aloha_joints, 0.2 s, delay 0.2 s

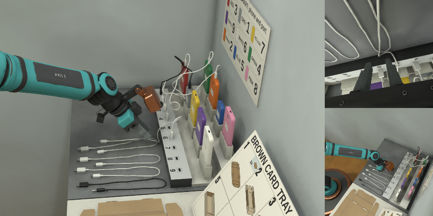R joints -6 2 119 -45 36 74, 733 -27 59, 52 -37 -77, 58 81 1, 30. Base. Camera -72 -940 976, 57 60 -56, 74 -67 3
[-0.099, 0.026, 2.079, -0.790, 0.628, 1.283, 0.27, 0.000, 0.000, 0.000]

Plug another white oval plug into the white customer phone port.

[-0.077, 0.046, 1.990, -0.290, 0.848, 0.885, 0.27, 0.000, 0.000, 0.000]
